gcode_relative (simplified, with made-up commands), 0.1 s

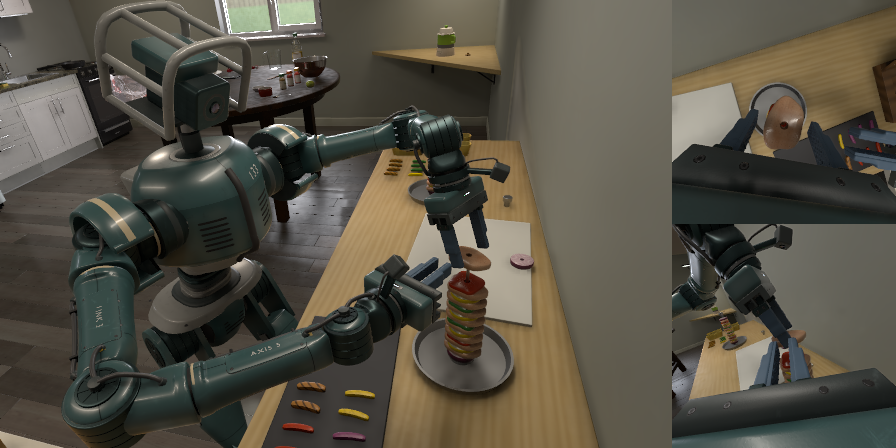R 529 66 283, 16 99 -3, 99 -16 -1, 14. L 546 159 268, 34 -6 -94, -18 -98 0, 70. Base. Camera 764 -464 704, -56 67 -50, 80 60 -9

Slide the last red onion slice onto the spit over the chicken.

T2 G91 G1 X0.5 Y10.6 Z6.1 A0.0 B0.0 C1.5 S69.7
